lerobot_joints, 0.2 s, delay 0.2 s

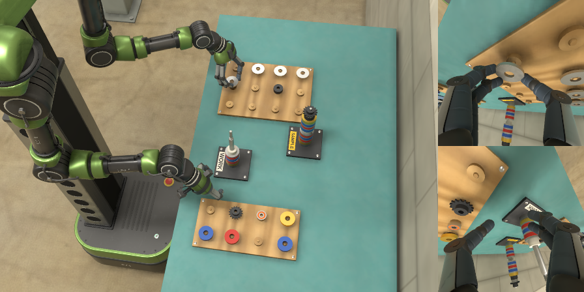R joints -8 -16 112 -16 -58 -111, 455 -138 91, 24 41 -88, -70 70 14, 56, tips 0 -37 145, 12 35 146, -12 37 146. L joints 24 -14 101 6 -46 -145, 453 304 43, 29 -38 -88, 64 76 -12, 32, tips 0 24 143, 12 -30 147, -12 -20 145. Torso joints 764. Base. Camera 672 -815 1604, -13 47 -87, 99 16 -6
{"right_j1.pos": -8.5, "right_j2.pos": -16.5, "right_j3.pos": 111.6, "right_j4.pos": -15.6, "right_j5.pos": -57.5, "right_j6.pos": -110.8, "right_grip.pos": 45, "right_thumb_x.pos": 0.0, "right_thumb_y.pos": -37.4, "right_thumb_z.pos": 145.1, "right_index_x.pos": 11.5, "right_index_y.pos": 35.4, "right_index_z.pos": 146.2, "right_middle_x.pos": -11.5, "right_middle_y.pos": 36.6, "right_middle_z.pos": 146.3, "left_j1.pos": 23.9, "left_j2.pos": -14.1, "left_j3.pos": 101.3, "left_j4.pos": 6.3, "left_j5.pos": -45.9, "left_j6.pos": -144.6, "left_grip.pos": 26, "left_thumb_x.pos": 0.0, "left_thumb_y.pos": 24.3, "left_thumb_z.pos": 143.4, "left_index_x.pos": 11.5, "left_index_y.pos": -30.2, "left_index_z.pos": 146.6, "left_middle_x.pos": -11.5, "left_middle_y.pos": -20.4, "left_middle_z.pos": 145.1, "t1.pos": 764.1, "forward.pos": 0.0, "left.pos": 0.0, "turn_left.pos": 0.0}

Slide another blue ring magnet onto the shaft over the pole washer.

{"right_j1.pos": 15.0, "right_j2.pos": -17.1, "right_j3.pos": 107.7, "right_j4.pos": 2.7, "right_j5.pos": -48.4, "right_j6.pos": -138.7, "right_grip.pos": 45, "right_thumb_x.pos": 0.0, "right_thumb_y.pos": -37.5, "right_thumb_z.pos": 145.0, "right_index_x.pos": 11.5, "right_index_y.pos": 35.4, "right_index_z.pos": 146.1, "right_middle_x.pos": -11.5, "right_middle_y.pos": 36.4, "right_middle_z.pos": 146.3, "left_j1.pos": 14.9, "left_j2.pos": -15.8, "left_j3.pos": 116.3, "left_j4.pos": -0.9, "left_j5.pos": -58.9, "left_j6.pos": -134.0, "left_grip.pos": 14, "left_thumb_x.pos": 0.0, "left_thumb_y.pos": 6.3, "left_thumb_z.pos": 137.4, "left_index_x.pos": 11.5, "left_index_y.pos": -6.0, "left_index_z.pos": 139.6, "left_middle_x.pos": -11.5, "left_middle_y.pos": -9.7, "left_middle_z.pos": 141.0, "t1.pos": 764.2, "forward.pos": 0.1, "left.pos": 0.1, "turn_left.pos": 0.0}
